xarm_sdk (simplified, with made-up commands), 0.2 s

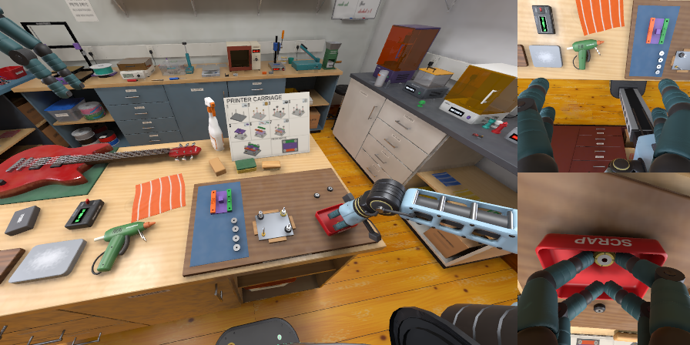R 389 -342 903, 28 7 -96, -23 97 0, 20, tips 19 -17 131, 19 19 131, -19 7 128, -19 -7 128. L 476 303 1351, 0 0 -100, 0 -100 0, 112, tips 19 66 131, 19 -66 131, -19 -66 131, -19 66 131. Base. Head -10 45. Camera 133 -15 1449, 69 -12 -71, -17 -98 0
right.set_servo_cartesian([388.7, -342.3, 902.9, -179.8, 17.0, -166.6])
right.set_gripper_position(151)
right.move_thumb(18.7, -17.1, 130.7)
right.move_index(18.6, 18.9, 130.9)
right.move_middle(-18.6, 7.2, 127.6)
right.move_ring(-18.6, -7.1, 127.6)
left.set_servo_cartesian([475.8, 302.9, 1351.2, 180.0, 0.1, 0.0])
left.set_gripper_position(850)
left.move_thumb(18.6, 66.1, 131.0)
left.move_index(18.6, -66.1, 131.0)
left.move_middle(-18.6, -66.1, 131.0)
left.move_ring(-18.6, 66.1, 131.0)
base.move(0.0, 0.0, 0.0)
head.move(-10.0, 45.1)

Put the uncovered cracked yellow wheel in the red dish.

right.set_servo_cartesian([390.0, -341.9, 925.1, -179.8, 17.0, -166.6])
right.set_gripper_position(199)
right.move_thumb(18.7, -21.1, 130.8)
right.move_index(18.6, 22.9, 130.9)
right.move_middle(-18.6, 11.2, 127.6)
right.move_ring(-18.6, -11.1, 127.6)
left.set_servo_cartesian([476.0, 302.4, 1351.3, 179.9, 0.1, 0.0])
